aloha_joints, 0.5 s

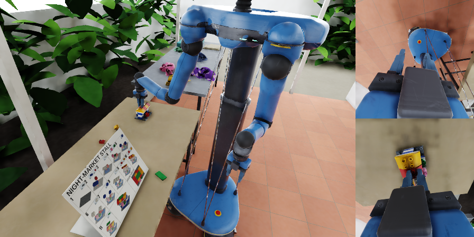R joints 90 13 90 0 -103 -113, 80 -648 106, 1 0 -100, 39 -92 0, 16. L joints 4 -27 136 0 -109 -4, 260 230 146, 0 0 -100, 0 -100 0, 50. Torso joints 715. Base. Camera 967 424 898, -65 -52 -55, -65 76 5
[0.076, -0.469, 2.378, -0.003, -1.910, -0.078, 0.53, 1.573, 0.222, 1.579, 0.008, -1.805, -1.969, 0.17, 0.715, 0.000, 0.000, 0.000]

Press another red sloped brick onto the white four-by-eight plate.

[0.076, -0.469, 2.378, -0.003, -1.910, -0.078, 0.53, 1.572, 0.229, 1.600, 0.008, -1.833, -1.968, 0.17, 0.715, 0.000, 0.000, 0.000]
